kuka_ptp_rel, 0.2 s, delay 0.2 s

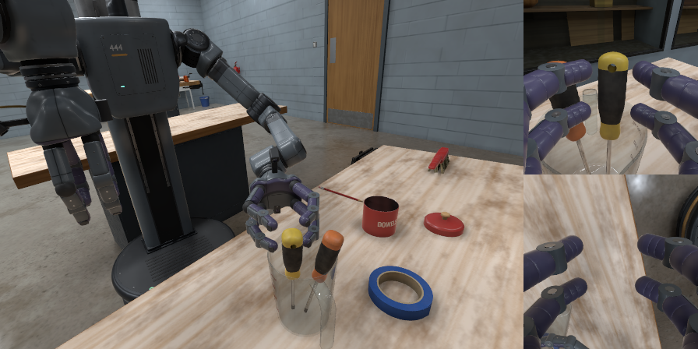R joints 95 48 -95 82 -87 89 38, 662 -210 266, 0 0 -100, -100 7 0, 48, tips 22 -33 176, 22 33 176, -22 33 176, -22 -34 176. L joints 34 32 -44 79 -160 2 -65, 845 38 187, 88 -47 -7, -47 -88 0, 35, tips 22 28 175, 22 -26 175, -22 -29 175, -22 30 175. Torso joints 528. Camera 1136 -190 454, -78 49 -40, 56 82 -8

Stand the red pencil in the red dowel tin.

R: PTP_REL {A1 0.02, A2 0.03, A3 0.00, A4 0.07, A5 0.00, A6 0.01, A7 0.04}
R: GRIP(47.2)
L: PTP_REL {A1 -0.84, A2 0.69, A3 0.59, A4 1.33, A5 0.16, A6 0.35, A7 -0.19}
L: GRIP(42.8)
